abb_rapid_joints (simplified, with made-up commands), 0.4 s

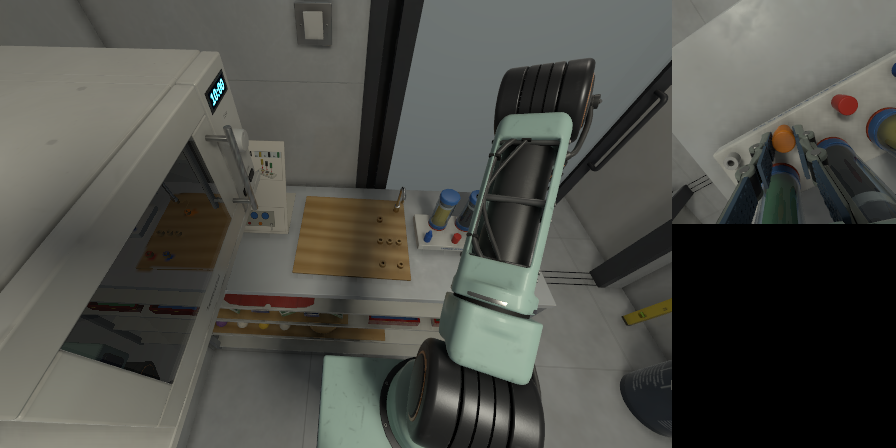R joints 15 57 -26 87 32 44 -40, 503 -302 70, 1 0 -100, 25 97 0, 27. Torso joints 393. Base. Camera -9 141 761, 61 3 -79, 5 -100 0
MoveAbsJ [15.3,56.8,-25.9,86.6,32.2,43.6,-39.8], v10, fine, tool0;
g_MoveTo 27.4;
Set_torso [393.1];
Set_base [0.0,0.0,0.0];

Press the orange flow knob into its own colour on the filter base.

MoveAbsJ [15.3,57.2,-25.7,86.7,32.2,43.1,-39.6], v10, fine, tool0;
g_MoveTo 0.0;
Set_torso [391.7];
Set_base [0.1,0.0,0.0];
